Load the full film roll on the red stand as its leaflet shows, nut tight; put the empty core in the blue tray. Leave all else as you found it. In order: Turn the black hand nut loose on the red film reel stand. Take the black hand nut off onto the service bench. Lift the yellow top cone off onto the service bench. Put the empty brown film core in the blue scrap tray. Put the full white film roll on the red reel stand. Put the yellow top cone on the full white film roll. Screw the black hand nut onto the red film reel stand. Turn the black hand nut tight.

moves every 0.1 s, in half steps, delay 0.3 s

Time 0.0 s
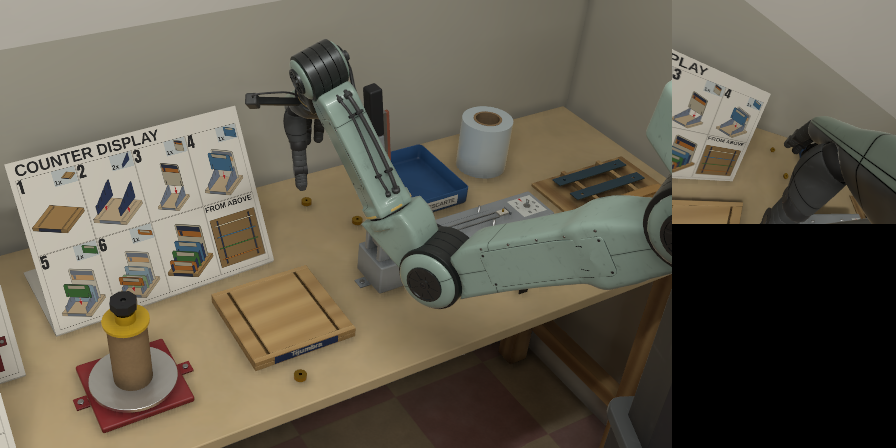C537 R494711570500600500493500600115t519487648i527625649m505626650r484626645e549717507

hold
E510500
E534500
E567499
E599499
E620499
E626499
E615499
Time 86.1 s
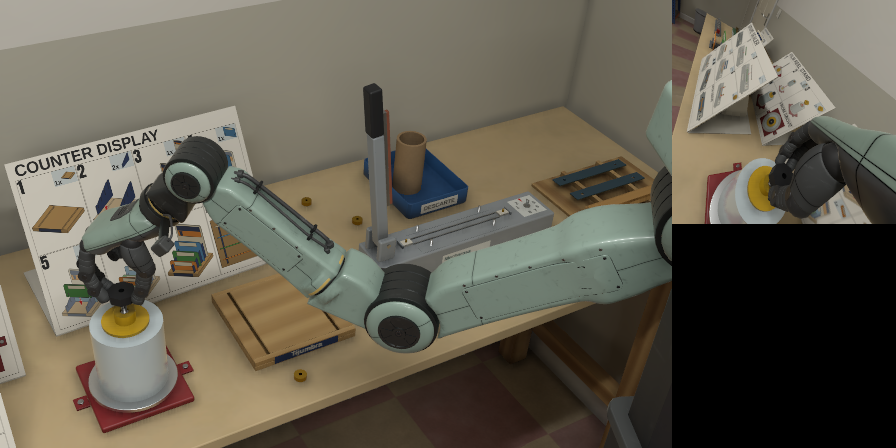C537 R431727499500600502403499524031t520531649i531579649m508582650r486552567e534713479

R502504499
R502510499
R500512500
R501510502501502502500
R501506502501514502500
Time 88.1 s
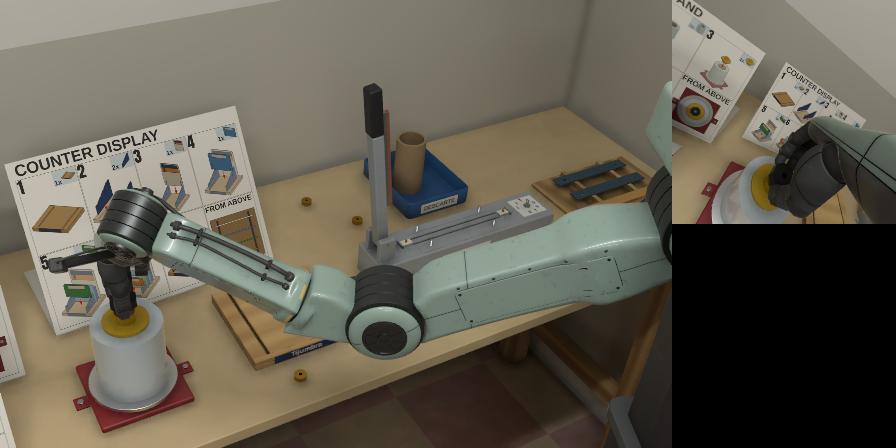C537 R431730499499600502471498596030t521532649i531580650m508582650r486552567e525702466

hold
R503502500t500522494i498489497m500487496
R503502500499500498500t500507498i499496499m500496499
Rt500499500i500501500m500501500
R503502500
R499502511497500500500i500501500m500501500
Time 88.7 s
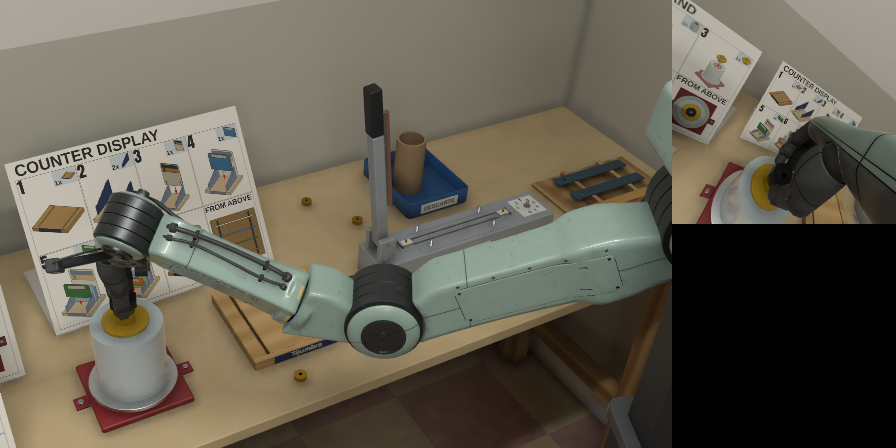C537 R431729499499600502472498596031t521531649i531580650m508583650r486552567e525701466

R494504524496498498500t500499500i500501500
R475502526497494500500t500499500i500503500m500503500
R458502528498488501500t500498499i500507500m500506500r500499504
R460504536500486500500t500500499i500509500m500509500r500499506
R475502545500486500500m500506500r500499506
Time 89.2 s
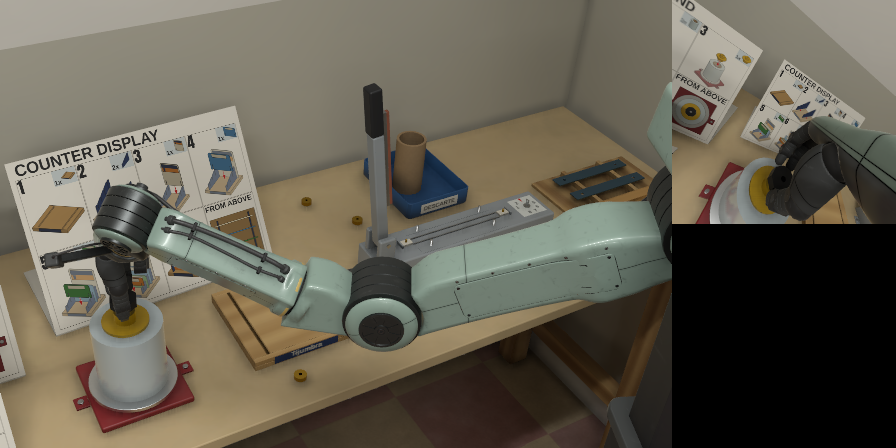C537 R429730502500600500470500595044t520520649i531582650m508585650r486552567e524698468

R500498547501484502500t496505499m500502500r500499507
R522498544501484502500t493507499i499501500r500499506
R537500526501484502500t489507499r500498505
R547502510500482500500t482504499r500499503
R546504480499480498500t484493501
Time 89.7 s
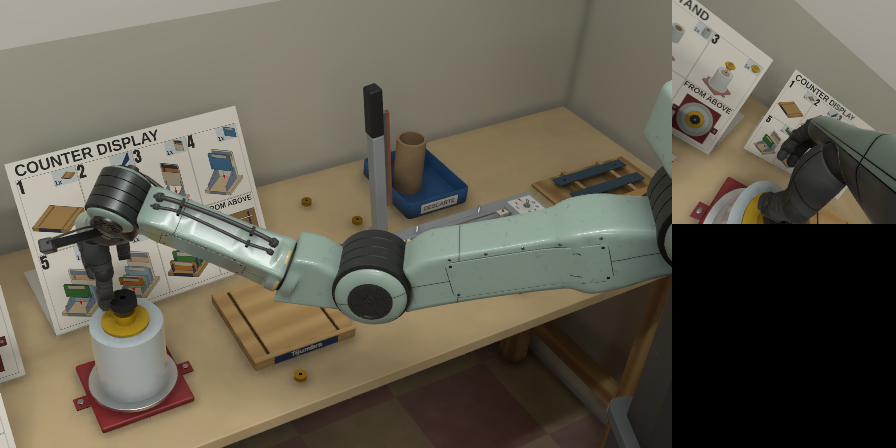C537 R423730510500600500458500591053t534520648i531591650m508592650r486549577e523695474

R526506457500482500500t489488501
R497504447502482499500t495488501
R476504450500482497500t500490501
R462500467500484500500t504493501
R453500487500484500500t508499501
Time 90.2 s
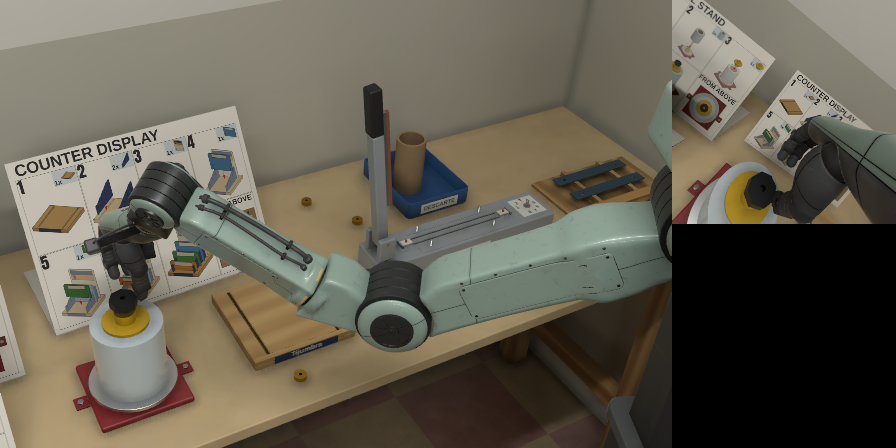C537 R431730506500600500445500583049t509523647i530591650m508592650r486548580e529708473

R455498512498486501500t510504501
R463500531500486503500t511511501
R483500545500484503500t507516501
R507500549501484502500t501518500
R531500540501484502500t494515499
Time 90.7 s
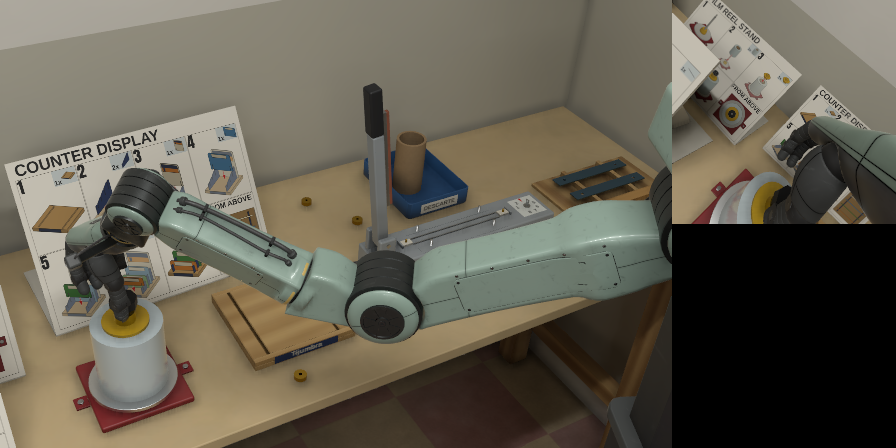C537 R421730503501600500433501574066t521507649i530591650m508592650r486548580e525700473

R545500525500484500500t487510499
R548504499499482498500t484498500
R540506469500480500500t487489502
R514506449500482500500t493485502
R489504441502482499500t497485502
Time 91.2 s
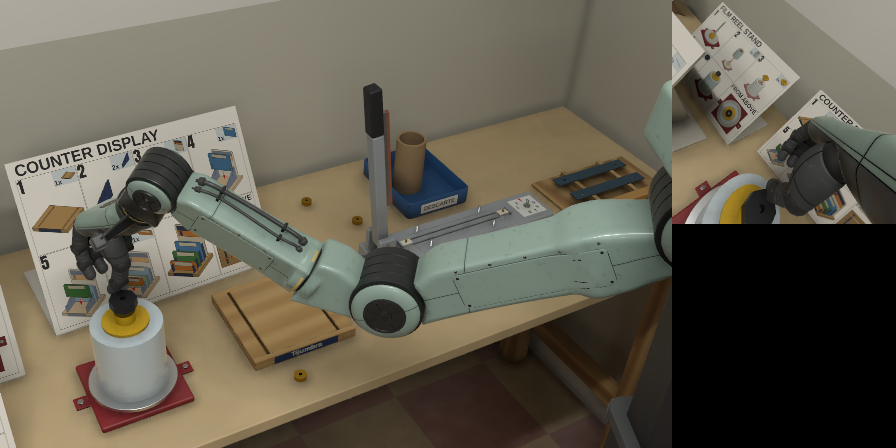C537 R427730511500600500424500565036t521537646i530591650m508592650r486548580e530707479

R469502451502482499500t504488501
R454500468500484500500t508495501
R452500496498486501500t512503501
R457500520498486501500t510510501
R474500540500486503500t506514500
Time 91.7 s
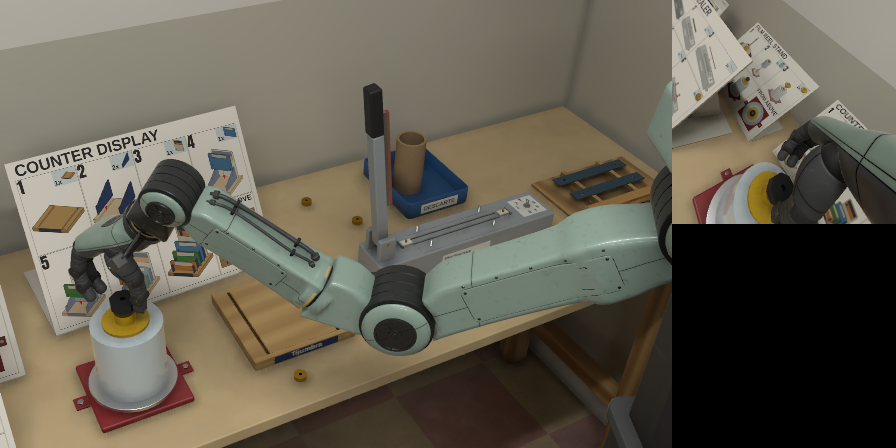C537 R424731499501600500414500552064t511509648i530591650m508592650r486548580e530708475

R494498549500484503500t500517499
R519498544501484502500t494513499
R539500538501484502500t491508500
R549504511500482500500t489496501
R547508484500482500500t486486502
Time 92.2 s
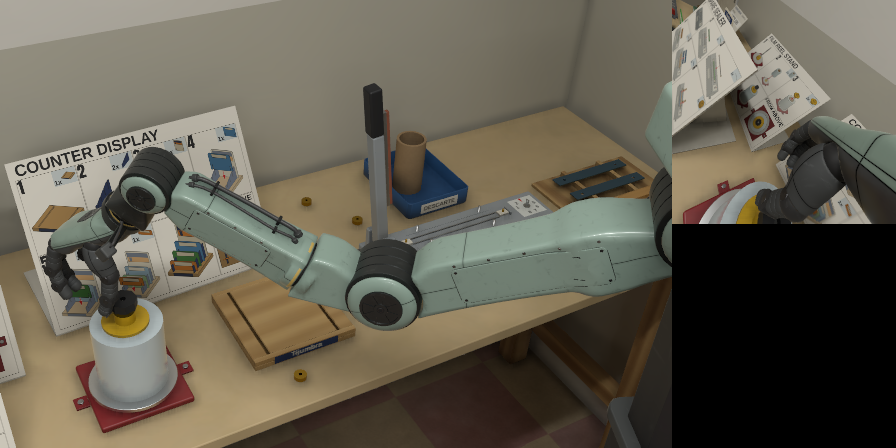C537 R419730505500600500409500540043t533530647i530591650m508592650r486548580e528703480

R529508454499482498500t490481503
R509506440499482498500t495481502
R482502442500482500500t503486501
R465500456500484500500t507494501
R456498482500484500500t510502501
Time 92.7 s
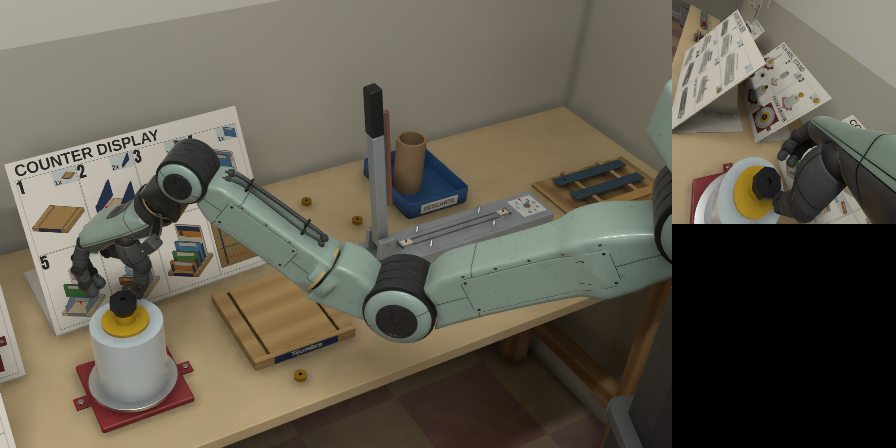C537 R428731502500600500404500526053t509519648i530591650m508592650r486548580e533711481

R454500505498484501500t508509501
R465498530500486503500t504515500
R482498544500484503500t498519500
R506500547500484503500t493516499
R527500548501484502500t489512499
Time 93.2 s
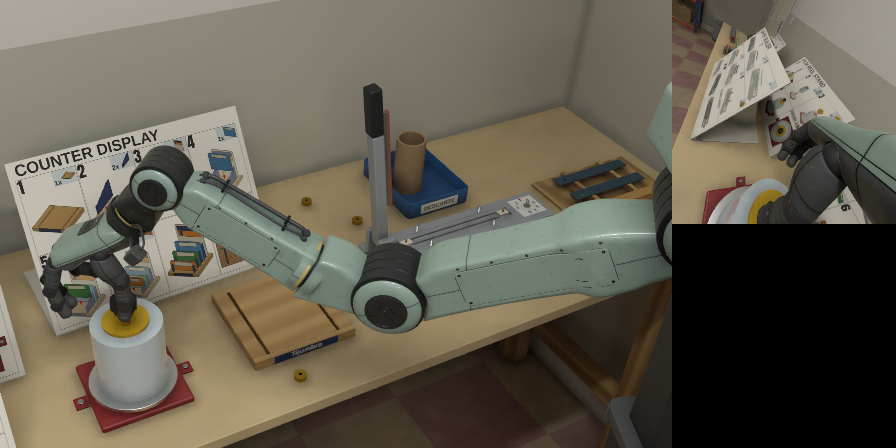C537 R418731497501600500401501512063t528509649i530591650m508592650r486548580e528702481

R544502531500482500500t487499500
R554508505500482500500t484487502
R544510471500482500500t488479503
R526508447499482498500t495477503
R499502440499482498500t501484502
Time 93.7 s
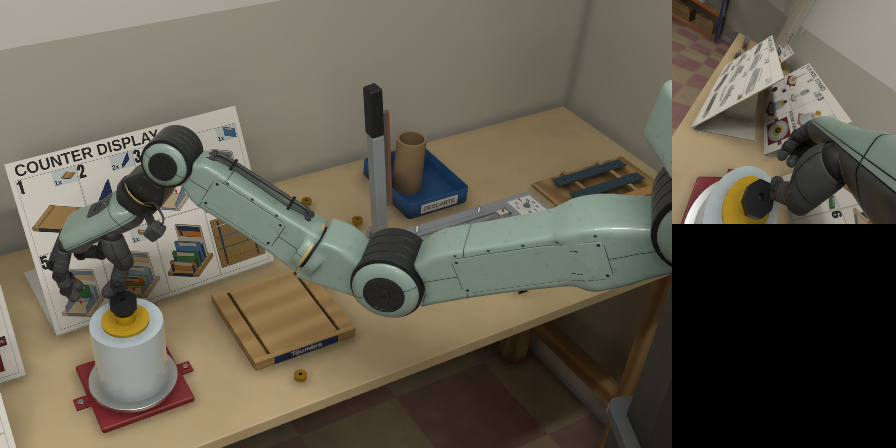C537 R424730506499600500400499499033t517540645i530591650m508592650r486548580e531705487

R477500448500482500500t506493501
R462500467500484500500t509501501
R453500485500484500500t510510501
R455498490498484501500t506518501
R467498491500484503500t500523500
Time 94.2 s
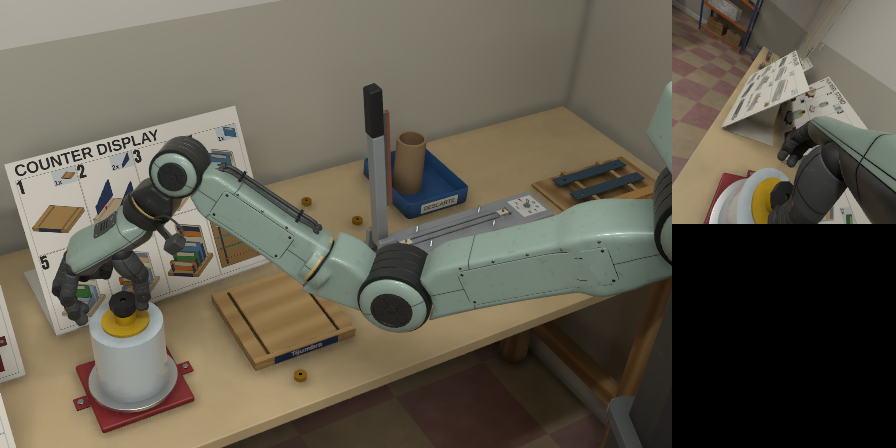C537 R424731494501600500401501483071t515502648i530591650m508592650r486548580e530705483

R505498488501484504500t495525500
R547500484500486503500t495514499
R564498496498486501500t498501500
R559496521500484500500t499496500
R537498544499484498500t499495500
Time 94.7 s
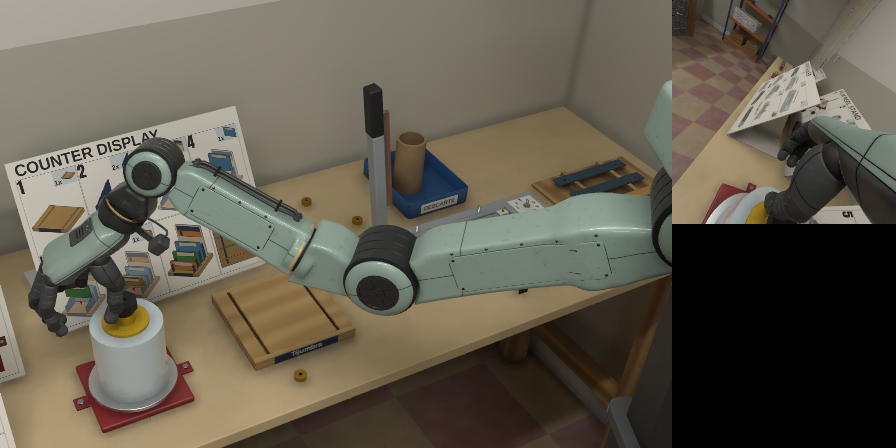C537 R423732489500600500405500470047t521526649i530591650m508592650r486548580e529703483

R515500558499484498500t500497500
R502496546499488498500t500498500
hold
hold
R502500499
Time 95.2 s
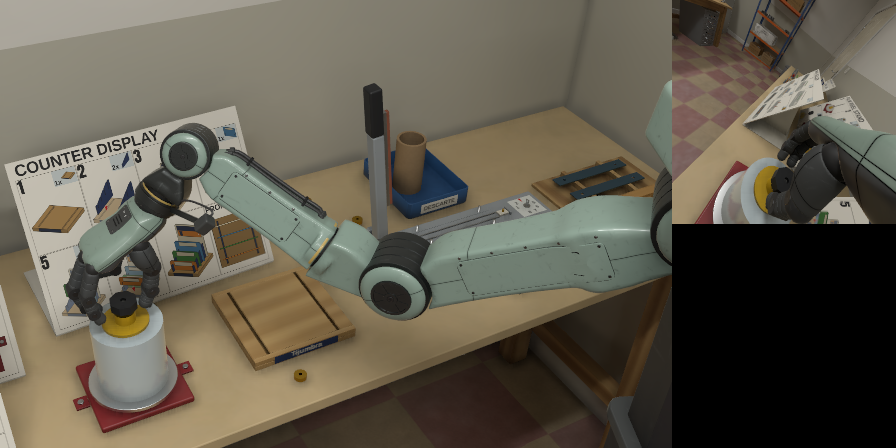C537 R431731500500600500410500457051t520521649i530591650m508592650r486548580e532705491

hold
hold
hold
hold
Rt500502500i500497500m500497500
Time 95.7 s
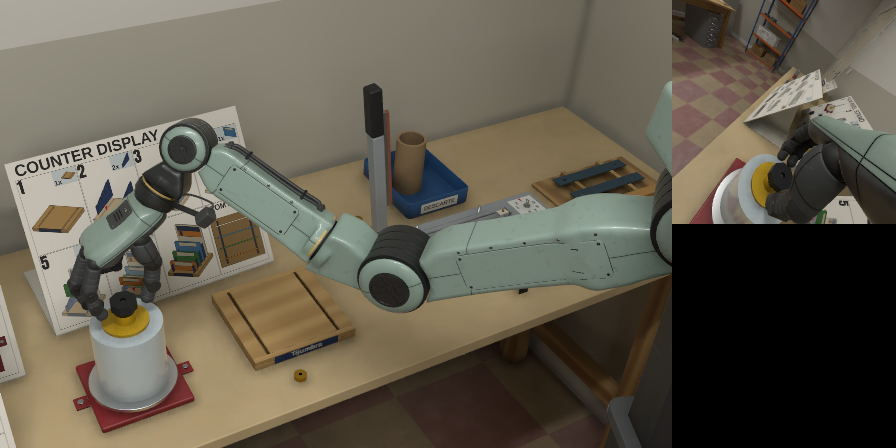C537 R431731500500600500410500457052t519521649i530591650m508592650r486548580e532705491

Rt500505500i500495500m500495500
R500500500501500502500i500495500m500495500
Rt500504500i500494500m500495500
Rt500504500i500494500m500495500
Ri500494500m500495500
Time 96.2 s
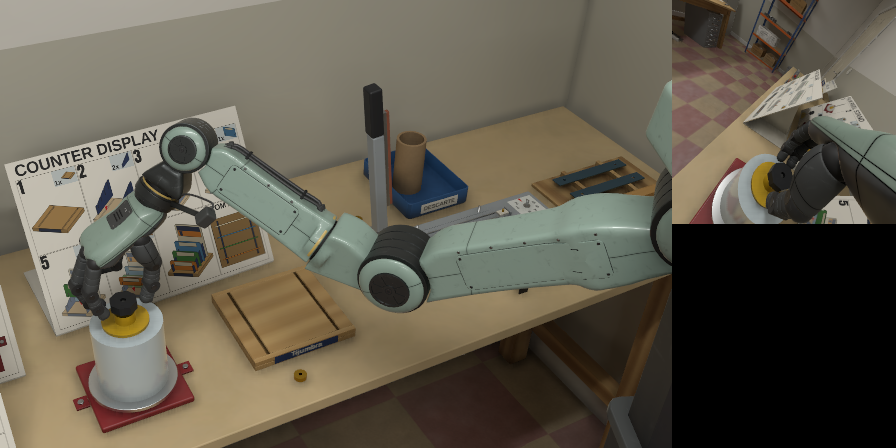C537 R431731500500600500410500457044t520524649i530587650m508588650r486548580e532705491

Rt500504500i500494500m500495500
Rt500504500i500500499m500495500
Rt500505499i500496499m500498499
R503500500500502500500t501516496i499491497m500493497r500500497
R503500500500512500500t502521494i499487497m500490496r500500496
R500500500500524500500t502520495
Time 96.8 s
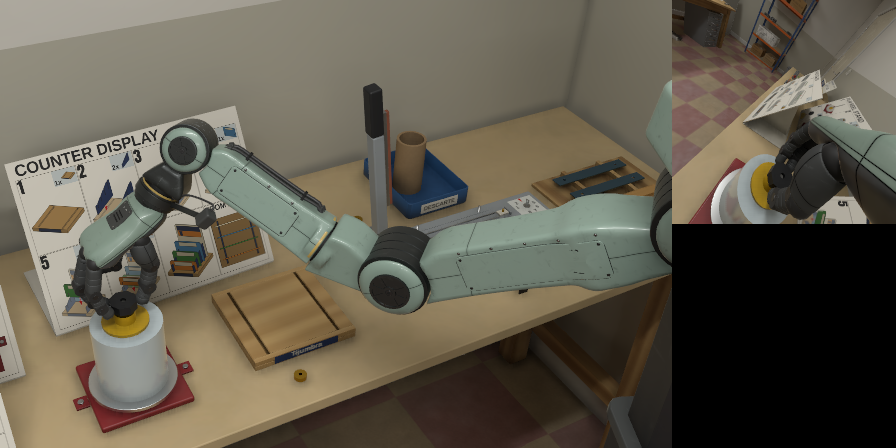C537 R431731500499600500410500457035t520528649i531582650m508582650r486548580e532705491

R500498500500530500500t502520495i498488497m500489496r500500497
R501498502500534500500t504523494i498487497m499487496r500500497
R501500502500536500500t505526493i497486497m499486495r500500497
R501500502502538499500t506529491i497485496m499484494r500501497
R501498502502542499500r500501497
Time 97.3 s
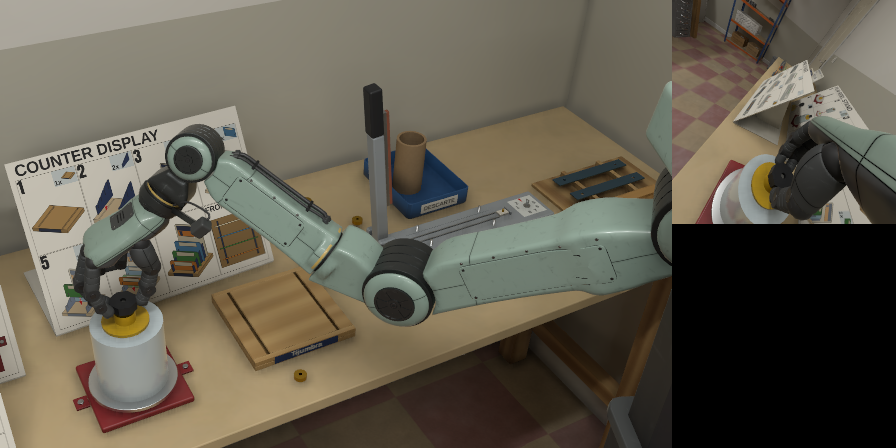C537 R431731500499600500403499478032t517530648i531580650m508582650r486549574e534710487

R501500502500544500500t507529491r500501497
R501500502500546500500r500501497
R501500502502546499500
R501500502502548499500
R501500502502550499500t509529491r500502498
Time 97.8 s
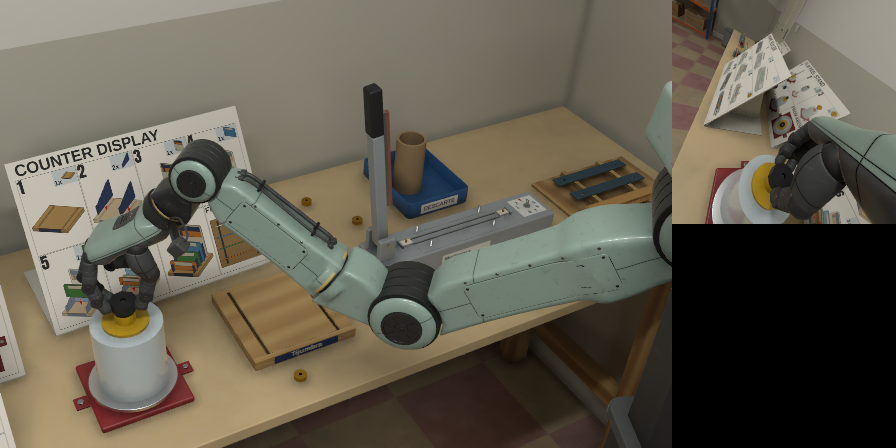C537 R431731500499600499401499517031t517530648i531579650m508581650r486550570e536715481

R501498502502548499500
R503498503502548499500t512529491i497485495r500501499
R503498503502550499500
R501498502500550500500t515529491
R499498496500546500500i497484495m500490496
